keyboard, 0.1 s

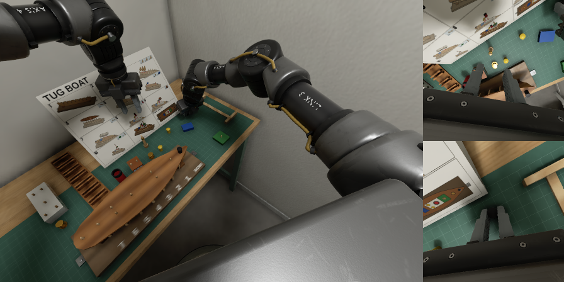R -115 583 624, -25 90 35, 81 0 58, 16. L -267 402 447, 0 100 1, 100 0 10, 36. Base. Camera 600, 0 79 61, 100 0 0

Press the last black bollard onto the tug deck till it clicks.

R> a1 r12 s4 q1 x16
